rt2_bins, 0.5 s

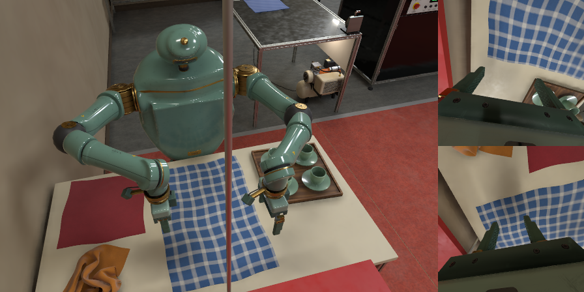R 569 -154 974, 1 1 -100, -100 1 -1, 53. L 628 156 971, -1 -1 -100, -100 -1 1, 107. Base. Camera 1114 -101 1774, -71 16 -69, 24 97 -2

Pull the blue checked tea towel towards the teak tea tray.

0 157 129 95 128 128 128 138 141 129 95 128 128 128 72 128 128 128
